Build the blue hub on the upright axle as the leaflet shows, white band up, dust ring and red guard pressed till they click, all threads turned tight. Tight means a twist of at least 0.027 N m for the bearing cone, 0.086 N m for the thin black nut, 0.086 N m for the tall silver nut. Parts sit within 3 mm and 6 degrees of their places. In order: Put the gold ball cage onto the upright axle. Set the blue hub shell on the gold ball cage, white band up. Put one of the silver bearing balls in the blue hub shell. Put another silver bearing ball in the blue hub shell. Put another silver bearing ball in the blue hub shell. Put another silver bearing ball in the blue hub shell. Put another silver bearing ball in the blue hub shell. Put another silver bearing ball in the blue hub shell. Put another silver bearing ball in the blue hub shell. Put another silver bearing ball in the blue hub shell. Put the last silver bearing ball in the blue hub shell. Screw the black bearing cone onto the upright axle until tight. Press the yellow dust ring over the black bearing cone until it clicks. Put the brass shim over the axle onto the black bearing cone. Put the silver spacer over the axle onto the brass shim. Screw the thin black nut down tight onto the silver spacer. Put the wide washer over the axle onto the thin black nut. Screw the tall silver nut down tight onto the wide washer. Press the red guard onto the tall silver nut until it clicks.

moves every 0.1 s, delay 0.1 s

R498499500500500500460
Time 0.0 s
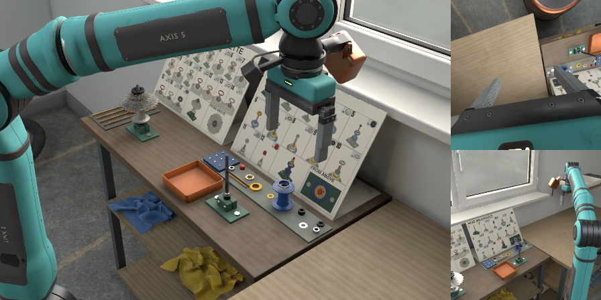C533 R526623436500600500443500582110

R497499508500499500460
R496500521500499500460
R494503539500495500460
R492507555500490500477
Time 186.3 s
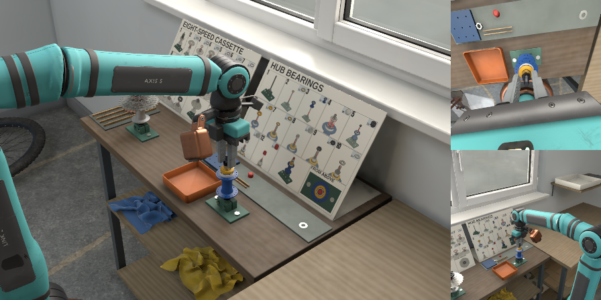C533 R498689519500600500569500428024

R499499499500477500500
R500499499500455500500
R500499500500437500500
R500499500500427500500
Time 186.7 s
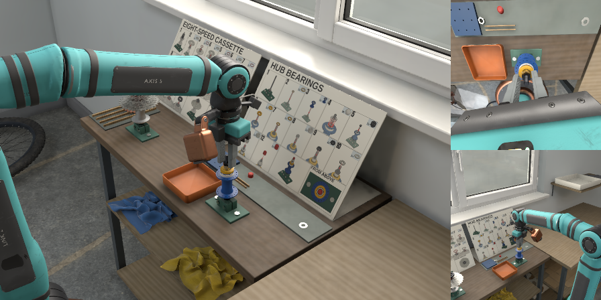C533 R498689519500600500580500440024

R499499500500424499500
R499498499500423499500
R499498499500423499500
R499498499500423499500
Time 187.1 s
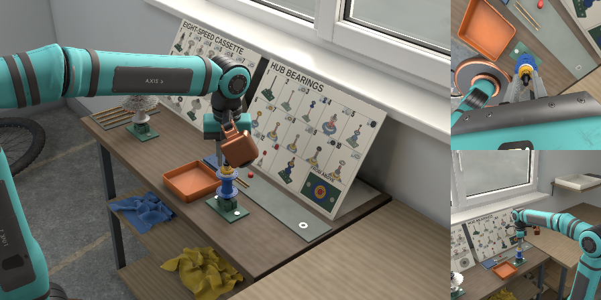C533 R498689519500600500599500512024

R499499500500423500500
R499499500500422500500
R499499500500422500500
R499499499500422499500
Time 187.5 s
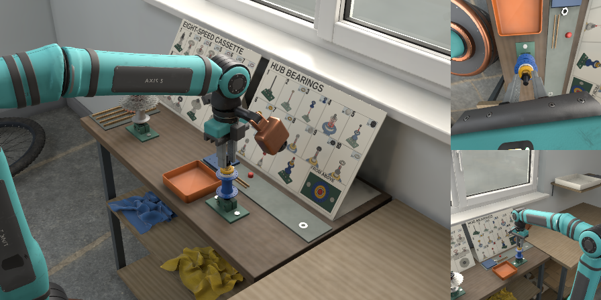C533 R498689519500600500561500580024

R499499499501423499500
R499499499501423500500
R499499500500423500500
R499499500500423500500
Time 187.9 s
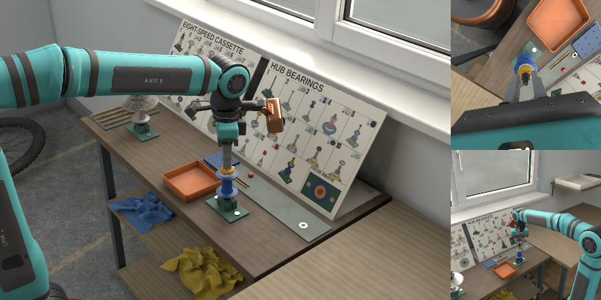C533 R498689519500600500484500599024

R499499500500423500500
R499499499500423500500
R500499499500422500500
R500499499500422500500
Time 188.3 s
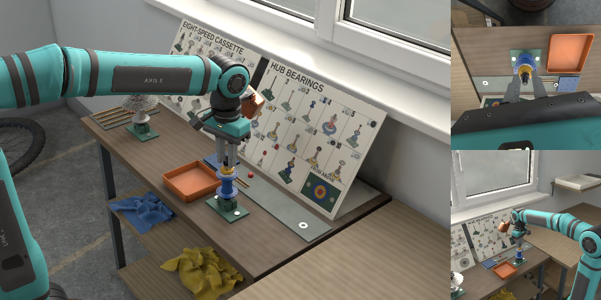C533 R498689519500600500418500557024

R500499499500422500500
R499499500500423501500
R499499500500423501500
R499499500500423501500
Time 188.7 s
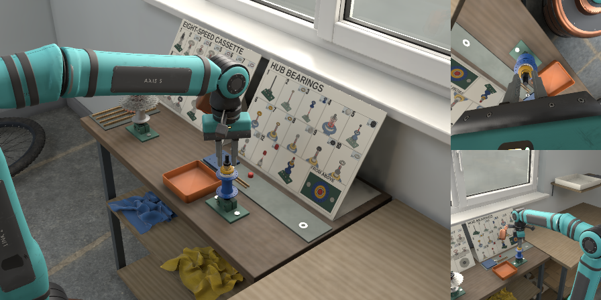C533 R498689519501600500402501480024

R499499500500423500500
R499499499500426500500
R499499499500445500500
R500499499500467500500
